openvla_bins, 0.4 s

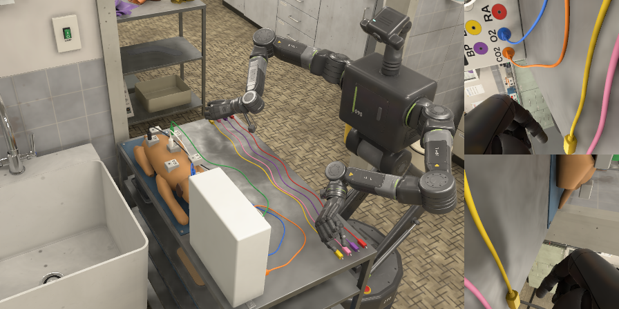R -84 -162 2035, -39 -1 92, -89 25 -37, 10, tips 15 29 124, 15 64 125, 6 43 74, -10 40 66, -21 39 60. L 318 272 1484, 40 88 -25, 87 -29 40, 11, tips 15 -28 125, 16 -65 126, 6 -44 74, -10 -40 66, -21 -39 60. Base. Camera 1141, 4 -80 -60

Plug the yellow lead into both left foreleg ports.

129 129 129 131 128 128 27 128 128 128 128 128 128 128 128 128 128 128 128 128 128 128 129 128 129 128 127 128 29 128 128 128 128 128 128 128 128 128 128 128 128 128 128 128 128 128 128
